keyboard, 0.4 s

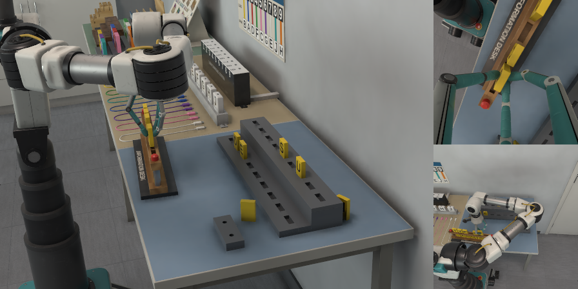R -215 664 1549, -5 100 2, 99 4 15, 7, tips 0 -17 199, 7 3 198, -4 3 199. Base. Camera 813, -3 42 91, 100 6 0

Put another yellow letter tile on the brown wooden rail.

> d1 f9 x7
